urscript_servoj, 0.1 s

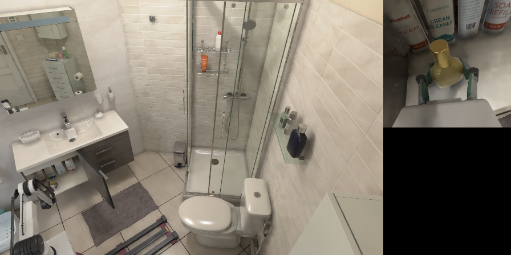R joints 13 79 159 0 28 0, 914 -212 385, 86 -21 -46, -24 -97 0, 63. Torso joints 26. Base. Camera -1127 -357 2299, 60 -51 -62, -64 -77 1
servoj([0.2354, 1.3790, 2.7703, -0.0028, 0.4821, 0.0057])
rq_move(127)
set_torso([0.026])
set_base([0.000, 0.000, 0.0000])

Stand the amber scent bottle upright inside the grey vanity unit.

servoj([0.2357, 1.3909, 2.7733, -0.0024, 0.4838, 0.0051])
rq_move(146)
set_base([0.000, 0.000, 0.0001])
